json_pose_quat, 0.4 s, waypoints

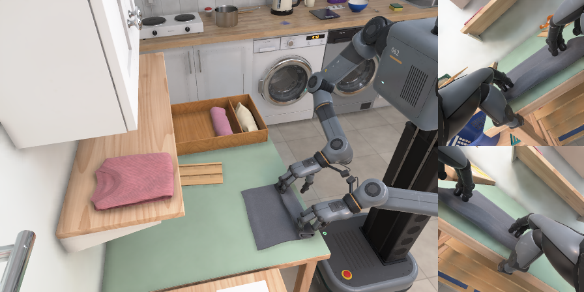R 448 26 836, 33 3 -94, 95 0 33, 71, tips 17 3 124, 28 92 125, 6 91 124, -13 40 67. L 445 189 837, 33 -4 -94, -94 0 -33, 70, tips 17 -4 123, 27 -90 125, 6 -90 124, -13 -40 67. Base. Camera 823 735 1699, -12 -76 -64, -98 19 -5
{"right": {"position": [0.448, 0.026, 0.836], "rotation": [0.106, 0.697, 0.697, 0.128], "gripper": 0.071, "thumb": [0.017, 0.003, 0.124], "index": [0.028, 0.092, 0.125], "middle": [0.006, 0.091, 0.124], "ring": [-0.013, 0.040, 0.067]}, "left": {"position": [0.445, 0.189, 0.837], "rotation": [0.105, -0.695, 0.699, -0.132], "gripper": 0.070, "thumb": [0.017, -0.004, 0.123], "index": [0.027, -0.090, 0.125], "middle": [0.006, -0.090, 0.124], "ring": [-0.013, -0.040, 0.067]}, "base": [0.000, 0.000, 0.000]}

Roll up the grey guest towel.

{"right": {"position": [0.445, 0.025, 0.832], "rotation": [0.117, 0.697, 0.694, 0.136], "gripper": 0.064, "thumb": [0.017, 0.007, 0.124], "index": [0.028, 0.087, 0.125], "middle": [0.006, 0.087, 0.125], "ring": [-0.013, 0.041, 0.067]}, "left": {"position": [0.442, 0.190, 0.833], "rotation": [0.117, -0.696, 0.695, -0.141], "gripper": 0.062, "thumb": [0.017, -0.009, 0.123], "index": [0.028, -0.087, 0.124], "middle": [0.006, -0.087, 0.124], "ring": [-0.013, -0.041, 0.066]}}
